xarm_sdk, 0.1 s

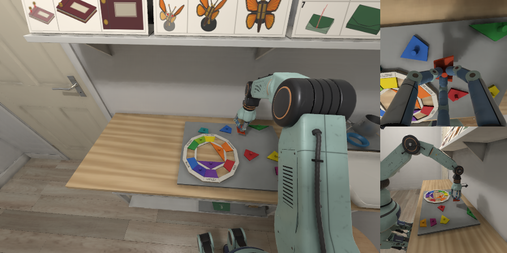R 552 -165 86, 1 -4 -100, -72 -70 1, 7, tips 0 -11 146, 12 7 146, -9 5 146. Base. Camera 55 200 660, 68 -9 -72, -13 -99 0
arm.set_servo_cartesian([551.8, -165.3, 85.6, 179.2, -2.0, -45.7])
arm.set_gripper_position(44)
arm.move_thumb(0.0, -10.7, 145.7)
arm.move_index(12.2, 6.6, 145.8)
arm.move_middle(-9.3, 4.7, 146.1)
base.move(0.0, 0.0, 0.0)

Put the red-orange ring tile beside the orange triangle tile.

arm.set_servo_cartesian([501.9, -128.9, 87.7, 178.1, -2.2, -44.2])
arm.set_gripper_position(0)
arm.move_thumb(0.0, -0.7, 140.7)
arm.move_index(-1.8, -0.4, 137.8)
arm.move_middle(4.7, -2.3, 137.1)
